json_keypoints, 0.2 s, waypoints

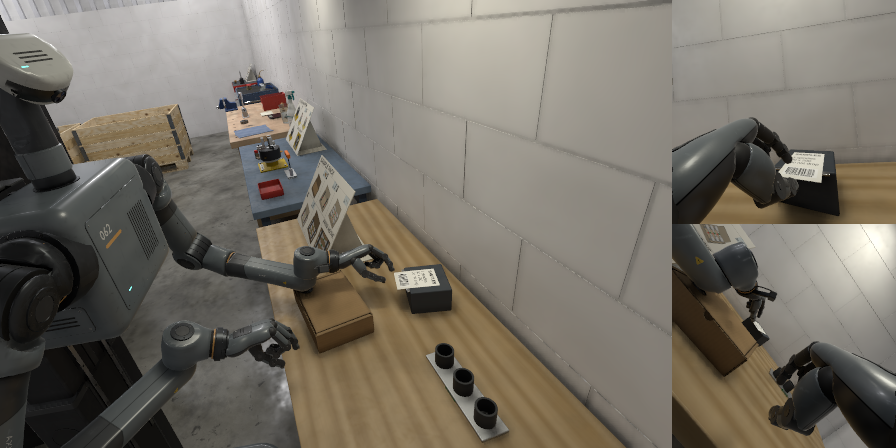R 359 -41 923, 56 -10 -82, 80 31 51, 17, tips 17 23 124, 26 69 125, 6 44 75, -13 40 67. L 633 191 921, 69 -33 -65, -71 -46 -52, 10, tips 17 -28 124, 25 -65 125, 6 -44 75, -13 -40 67. Base. Camera 483 -630 1548, 4 88 -48, 99 -11 -13
{"right": {"points": [290.8, -29.1, 1021.7, 343.8, -46.8, 913.9, 373.2, -35.4, 932.8], "thumb": [16.6, 23.2, 123.6], "index": [25.5, 69.1, 125.0], "middle": [5.6, 43.9, 75.4], "ring": [-13.1, 40.0, 66.6]}, "left": {"points": [550.0, 230.5, 999.1, 621.8, 184.0, 913.6, 643.2, 197.9, 929.3], "thumb": [17.0, -27.9, 123.6], "index": [25.1, -64.7, 124.7], "middle": [5.6, -43.9, 75.0], "ring": [-13.1, -40.2, 66.8]}, "base": [0.0, 0.0, 0.000]}

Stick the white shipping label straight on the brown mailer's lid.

{"right": {"points": [291.1, -28.8, 1021.7, 344.0, -46.4, 913.9, 373.5, -35.1, 932.7], "thumb": [16.6, 23.4, 123.6], "index": [25.9, 68.9, 124.5], "middle": [5.6, 43.8, 75.8], "ring": [-13.2, 40.0, 66.7]}, "left": {"points": [564.3, 225.7, 980.0, 636.3, 179.4, 894.5, 657.9, 193.6, 910.3], "thumb": [17.0, -27.9, 123.7], "index": [24.9, -64.9, 124.7], "middle": [5.6, -43.9, 75.1], "ring": [-13.1, -40.2, 66.9]}, "base": [0.0, 0.0, 0.001]}
